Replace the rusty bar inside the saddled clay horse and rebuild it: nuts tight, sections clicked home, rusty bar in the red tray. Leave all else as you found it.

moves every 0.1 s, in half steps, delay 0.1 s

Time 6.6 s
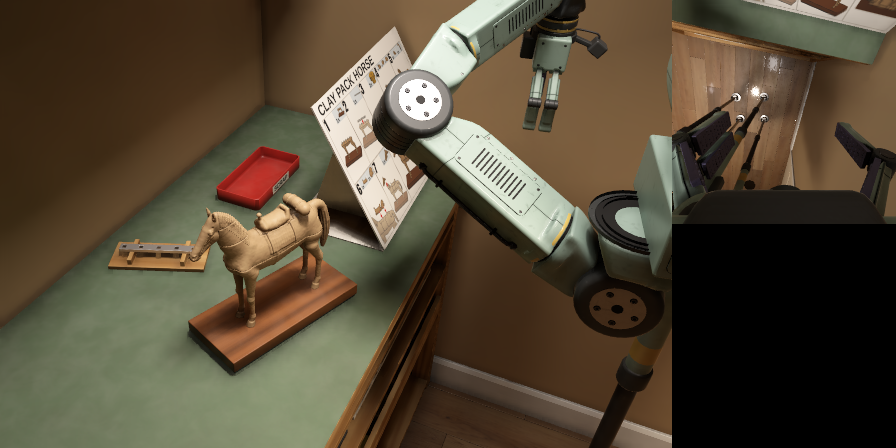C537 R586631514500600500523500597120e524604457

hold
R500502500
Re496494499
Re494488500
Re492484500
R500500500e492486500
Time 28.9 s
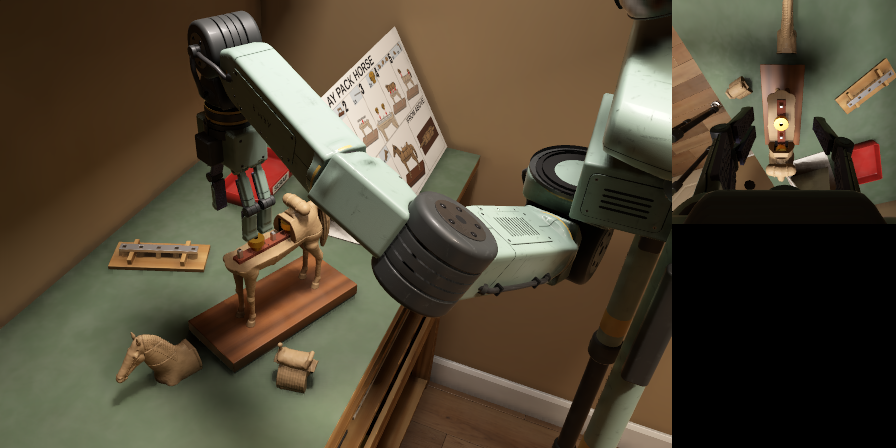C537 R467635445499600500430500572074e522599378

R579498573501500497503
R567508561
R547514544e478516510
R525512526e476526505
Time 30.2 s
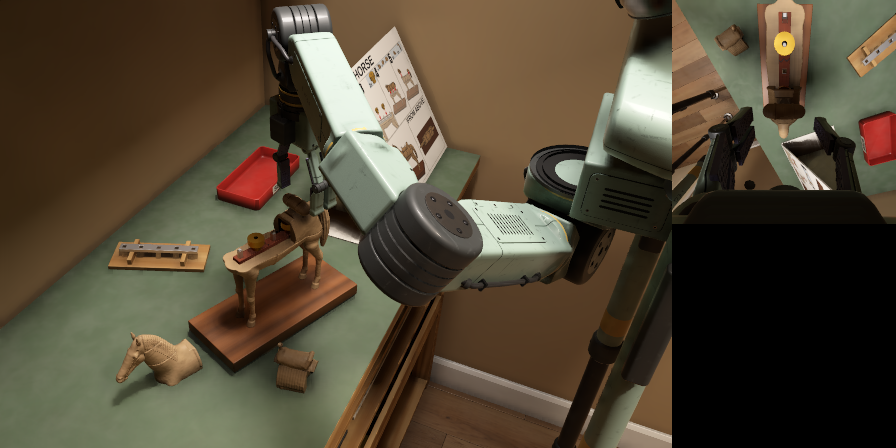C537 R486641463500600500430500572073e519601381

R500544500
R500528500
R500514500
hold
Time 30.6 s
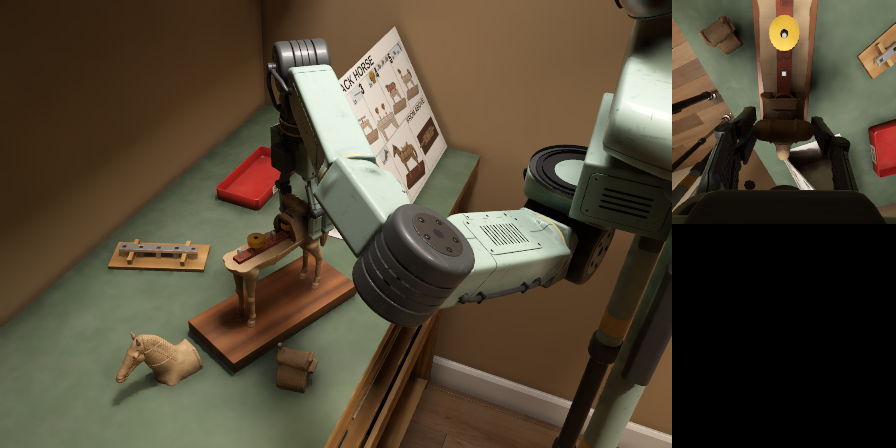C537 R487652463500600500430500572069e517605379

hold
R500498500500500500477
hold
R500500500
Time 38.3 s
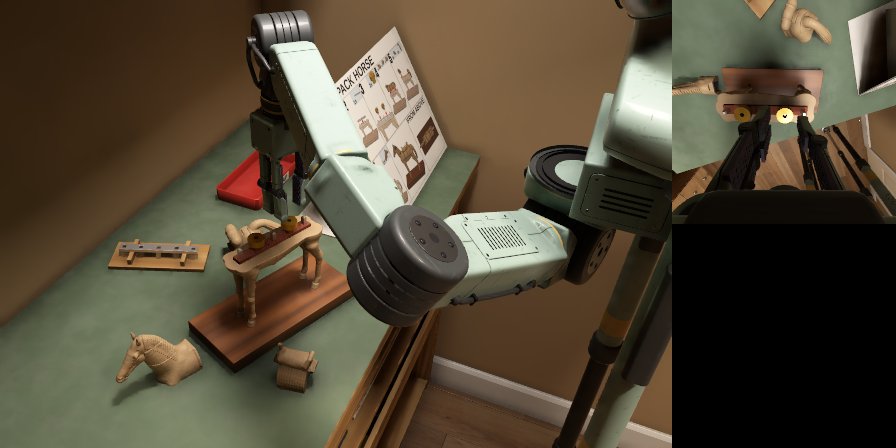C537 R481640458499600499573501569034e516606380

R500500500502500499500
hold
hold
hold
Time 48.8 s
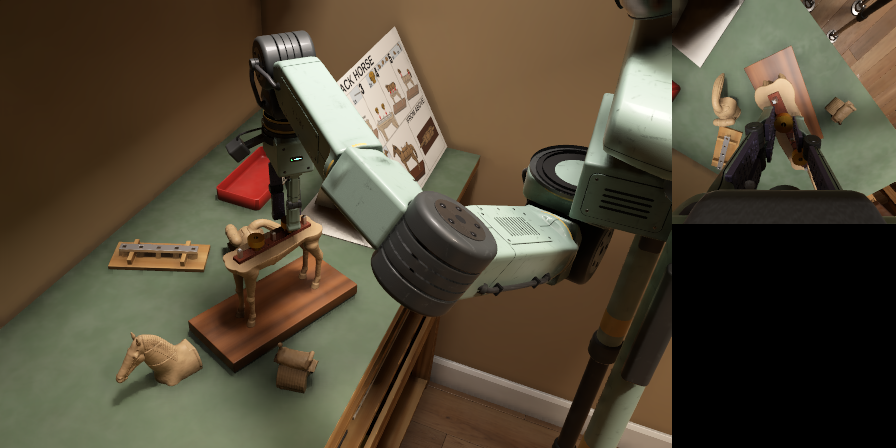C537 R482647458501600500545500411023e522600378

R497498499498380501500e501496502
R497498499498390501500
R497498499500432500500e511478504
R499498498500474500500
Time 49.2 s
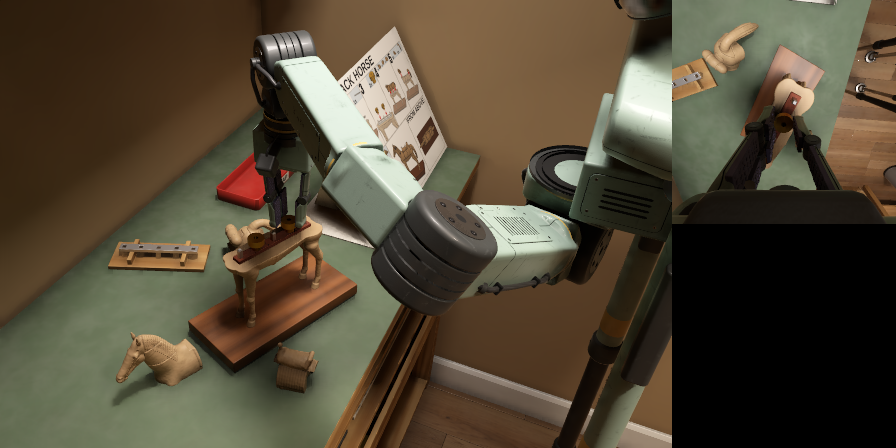C537 R482647458500600500597500477023e523598378

hold
hold
hold
R499498498498500501514
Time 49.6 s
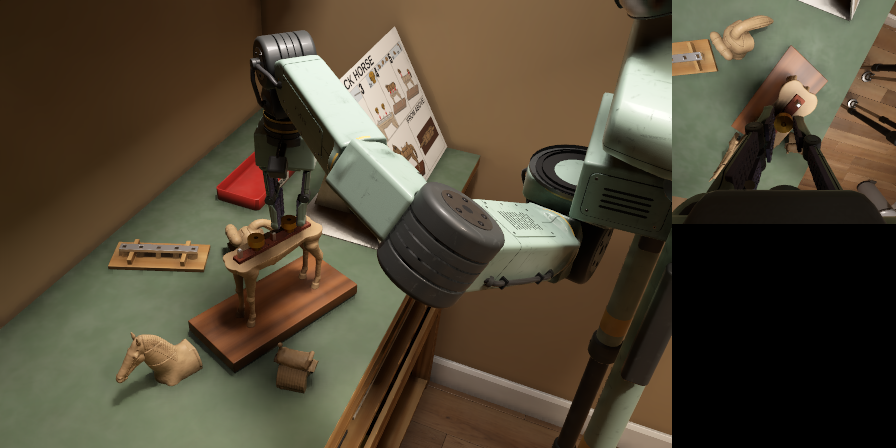C537 R482647458500600501599500488023e523597378

R499498498498500501509
R500500500500502500500
hold
R500500500500528500500
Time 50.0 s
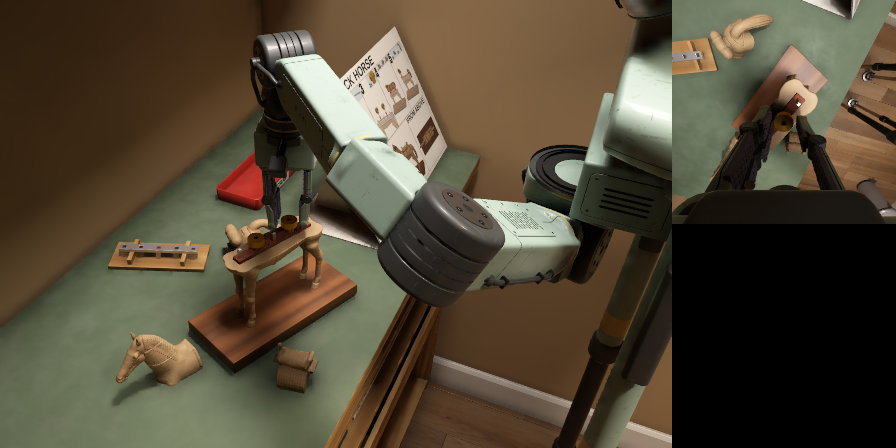C537 R481647458500600500599500488032e523597378

R500500500500574500500
R498500501500608500500
R498502501500616500500e467558500
R500500500500618500500e478542500
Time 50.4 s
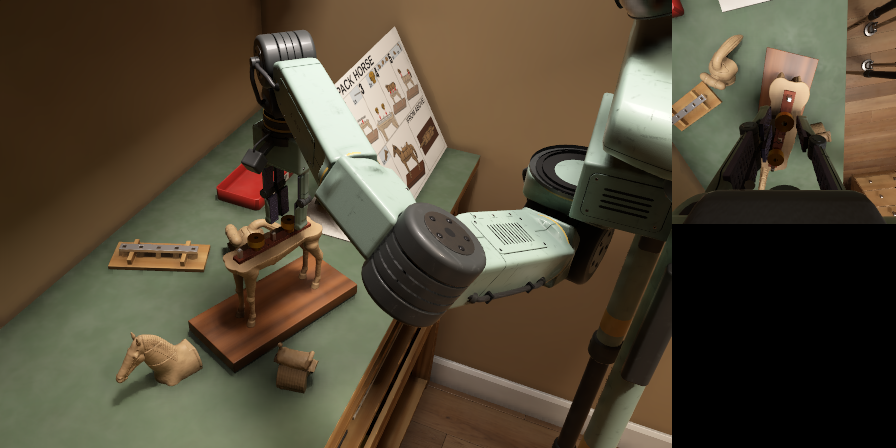C537 R481646458500600500575500434032e520603378

R500500500500618500500e489520501
R499500498500618500500e500500500
R500502500500620500500e502496499
R500500500500616500500e500498500
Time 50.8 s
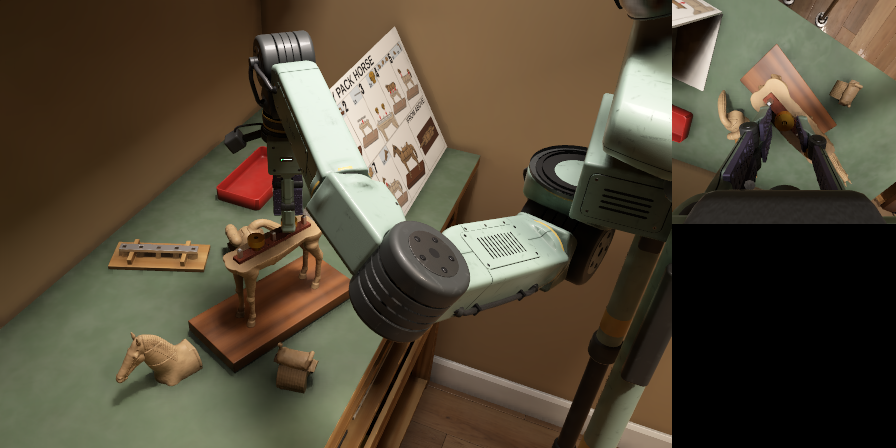C537 R481647458500600500495500400032e517609378

R500500500500616500500e500500500
R500500500500618500500e496506502
R500500500500616500500e500500500
R498500501500620500500e498502501
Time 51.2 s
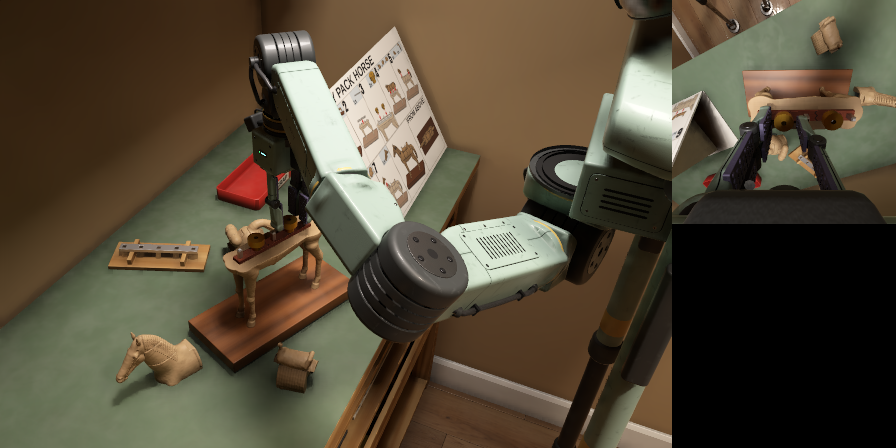C537 R481647458500600500420500440032e516609378

R500500500500618500500e498502501
R501502502502616499500e505492497
R501500502502618499500e500500500
R500500500500616500500e500500500
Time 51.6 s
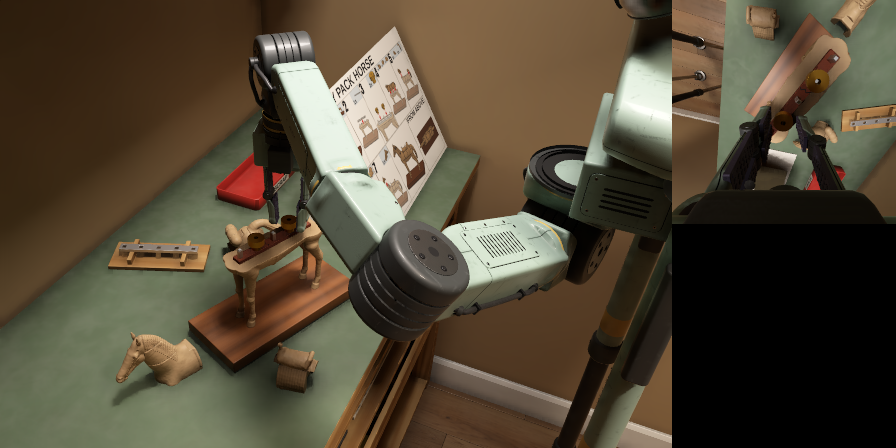C537 R481647458500600500403500526032e517609378

R500500500500620500500e500500500
R500500500500618500500e498502501
R500500500500616500500e504496498
R500500500500616500500e500500500
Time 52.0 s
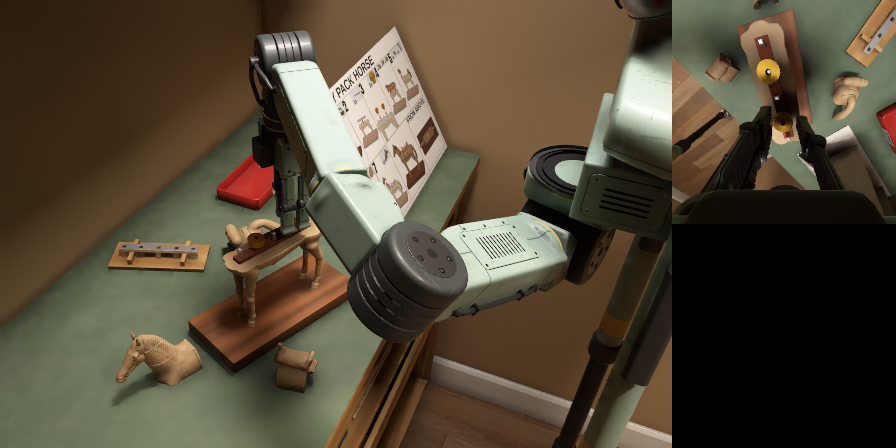C537 R481647458500600500461500592032e516609378

R500500500500618500500e499502498
R500502500502618499500e502498499
R500500500500616500500e499504498
R502500499500592500484
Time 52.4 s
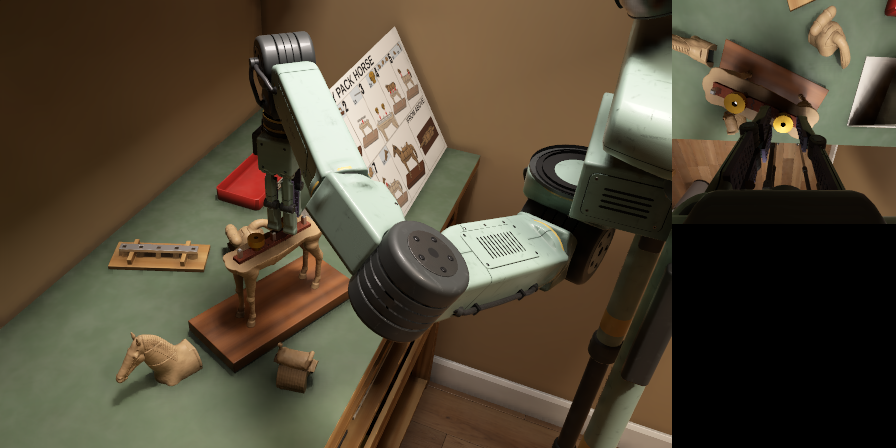C537 R481647458500600500547500588032e517609378

R500500500500544500500
hold
hold
hold
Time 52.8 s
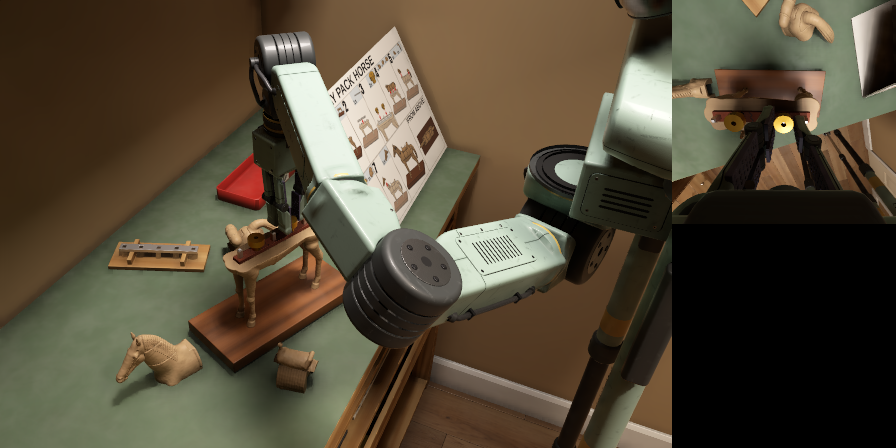C537 R481647458500600500571500570024e515612378

R500500500500500500500
hold
R500500500500500500490
R500500500500472500500
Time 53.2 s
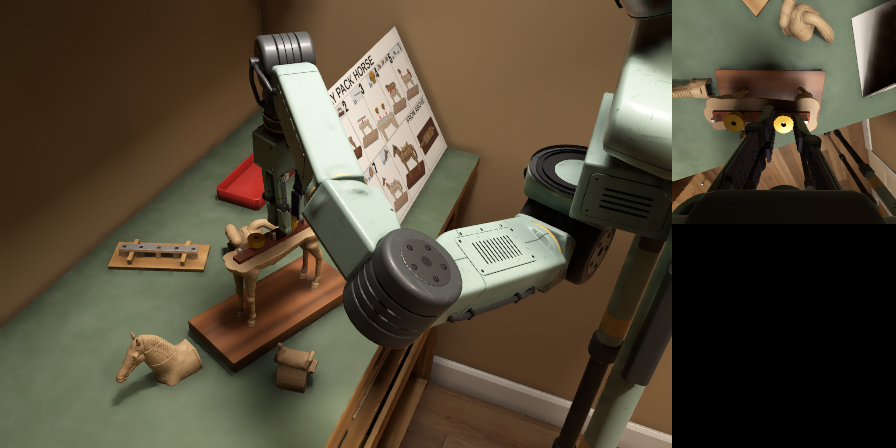C537 R481647458500600500571500570023e515612378

R500500500500426500500e519466498
R500498500500394500500
R500498500500384500500e532442502
R500498500500384500500e517466503
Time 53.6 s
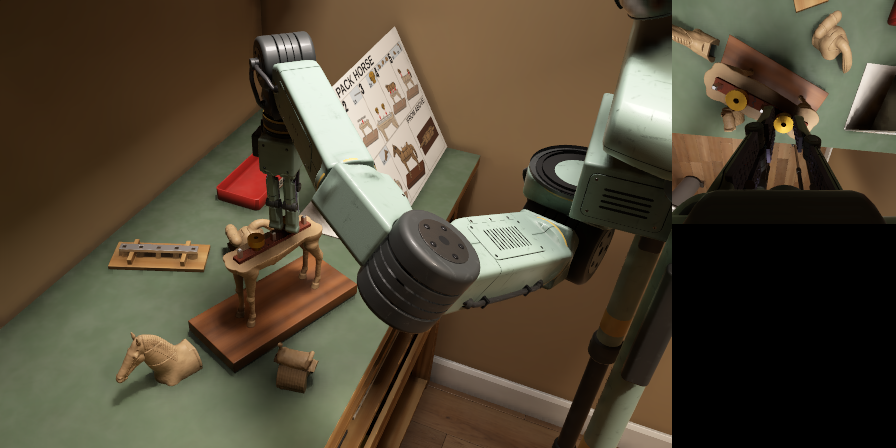C537 R481647458500600500520500598023e519606378

R500498500500380500500e505490502
R501498502500382500500e501496502
R501498502499380498500e499498503
R501498502499382498500e501496502
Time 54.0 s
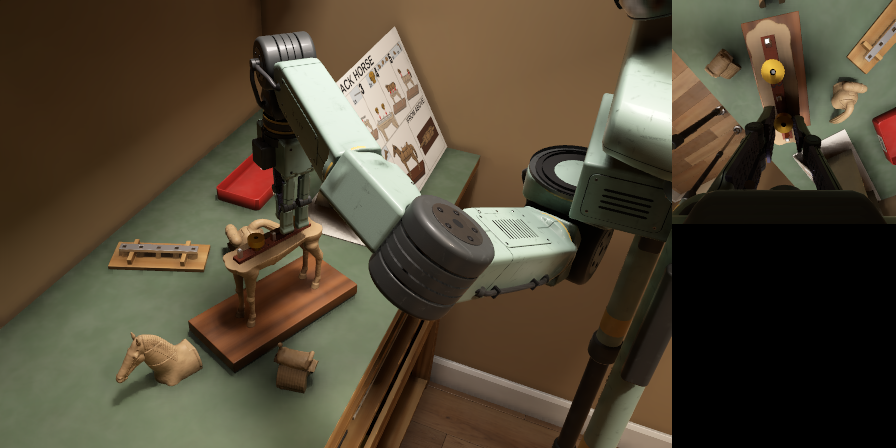C537 R481647457499600500436500577023e521601378

R501498502500382500500e501498502
R501498502500382500500e496506500
R499498503500380500500e496506500
R499498503500384500500e500498500
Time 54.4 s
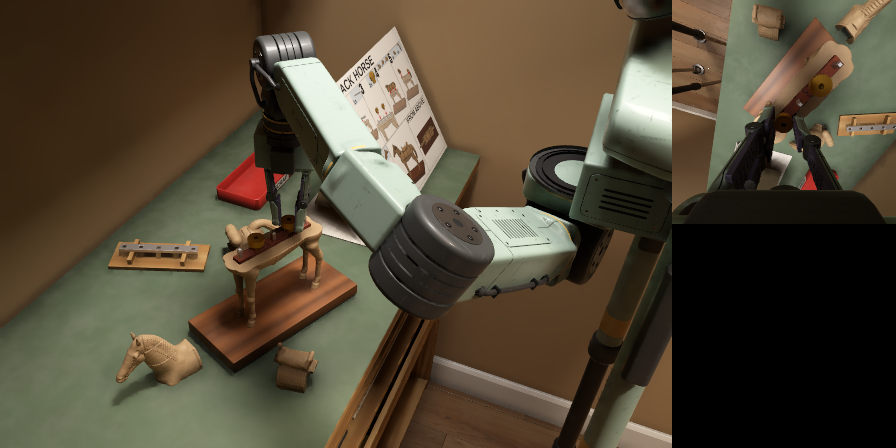C537 R481647457500600500400500497023e521601378

R499498503500384500500e500498500
R499498503500384500500e502498499
R499498503500382500500e500500500
R499498503500380500500e497506499
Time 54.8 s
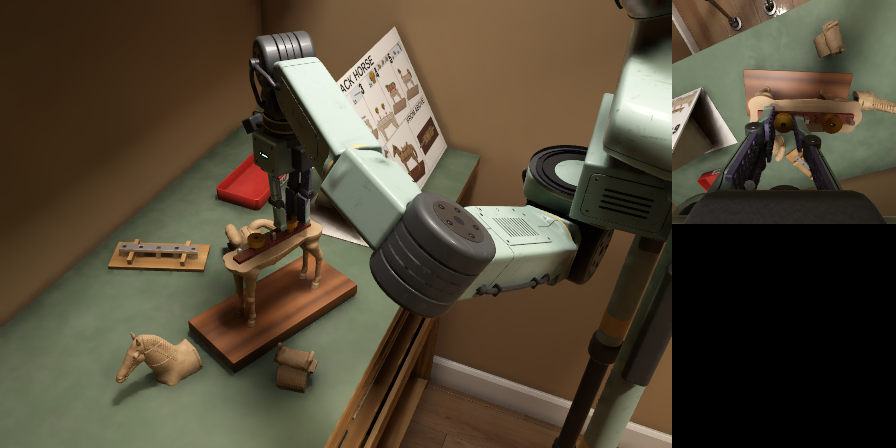C537 R482647457500600500439500420023e522600378

R499498503501384502500e497504499
R498498501499380503500e500498500
R498498501498384501500e501496502
R498498501500384500500e501498502
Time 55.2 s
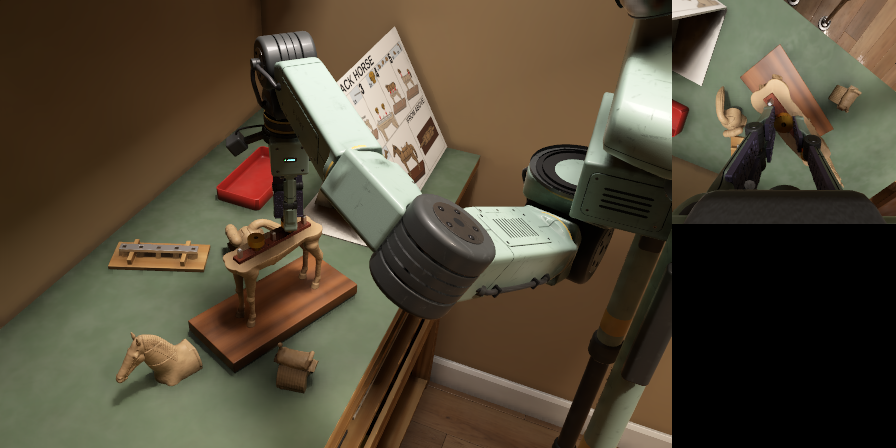C537 R482647458500600500524500403023e522601378

R498498501500382500500e501498502
R498498501498382501500e496502502
R498498501500384500500e504490503
R498498501500408500514
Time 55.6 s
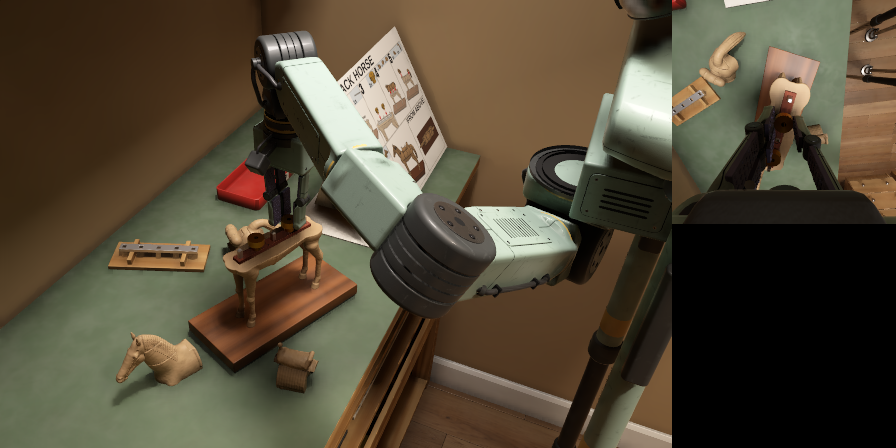C537 R482647458500600500591500459023e522600378

R498498501500458500509
R500498500500488500500
hold
R500500500500528500500
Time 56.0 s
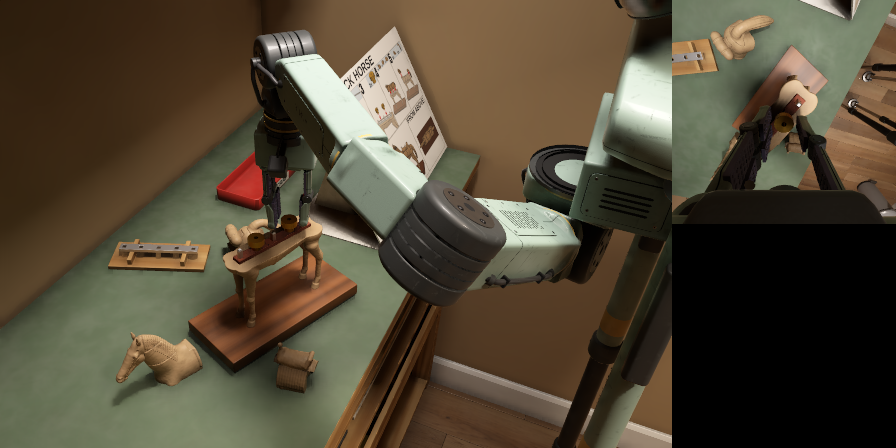C537 R482647458500600500599500488032e524597378

R500500500500576500500
R499502498500606500500e468556498
R500502500500614500500
R500500500500616500500e480534500
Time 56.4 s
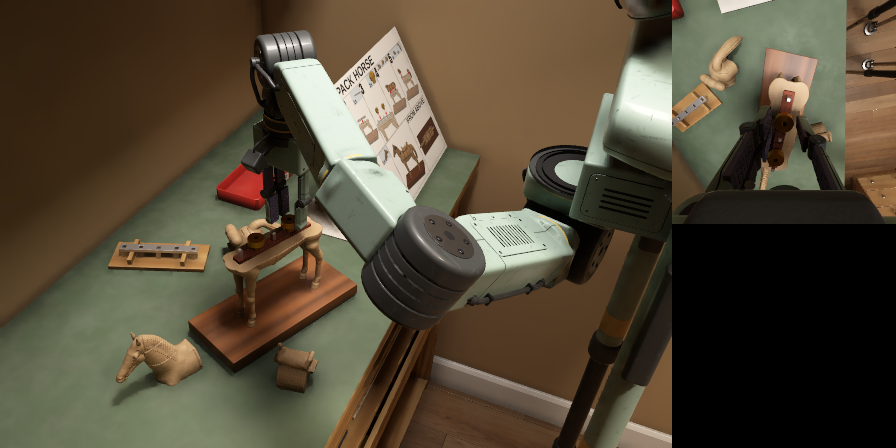C537 R481647458500600501576501435032e520604378

R500500500498620501500e486518504
R499502498498620501500e496502502
R498502501500618500500e496504502
R500500500500616500500e500500500
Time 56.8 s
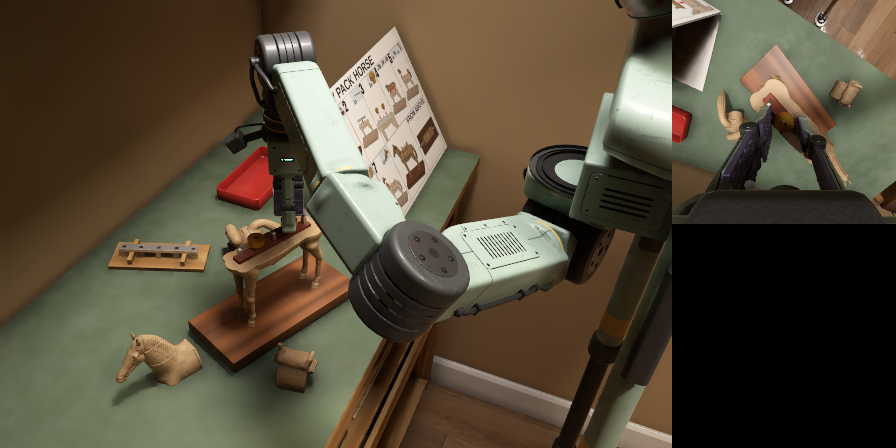C537 R481647458500600500496500400032e517609378

R500500500500620500500e504492500
R500500500500620500500e500500500
R500500500502618499500e500500500
R498500501502620499500e498504501
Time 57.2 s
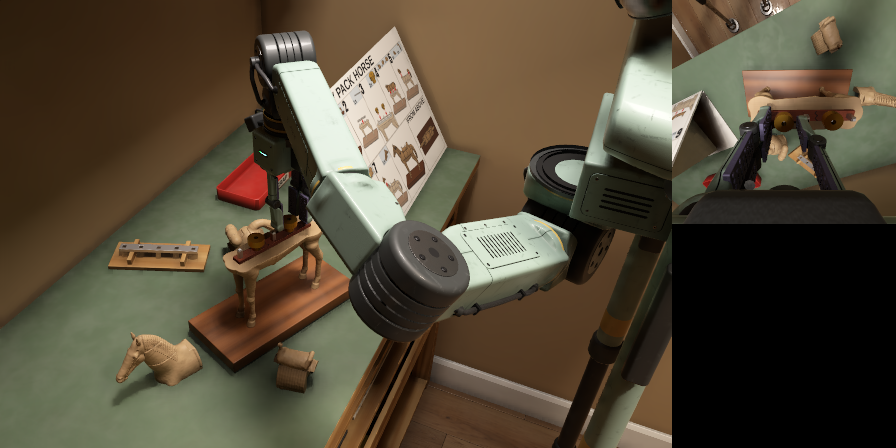C537 R481647458500600500419500441032e517609378

R500500500500616500500e498502501
R501500502500616500500e503492501
R501500502500620500500e500500500
R500500500500616500500e500502500
